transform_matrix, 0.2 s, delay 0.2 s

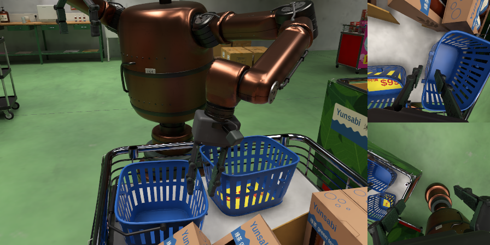R 509 45 463, 0 0 -100, 0 -100 0, 138. L 569 526 143, 13 -14 -98, 65 -73 19, 40. Camera 1101 852 557, -76 -54 -37, -58 82 -1
right matrix: 1.000 -0.001 -0.001 0.509 -0.001 -1.000 0.002 0.045 -0.001 -0.002 -1.000 0.463; gripper: 0.138
left matrix: 0.745 0.655 0.126 0.569 0.667 -0.733 -0.136 0.526 0.003 0.186 -0.983 0.143; gripper: 0.040

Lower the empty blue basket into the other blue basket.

right matrix: 1.000 -0.001 -0.001 0.508 -0.001 -1.000 0.002 0.045 -0.001 -0.002 -1.000 0.463
left matrix: 0.745 0.656 0.121 0.570 0.667 -0.734 -0.130 0.527 0.003 0.177 -0.984 0.142; gripper: 0.000
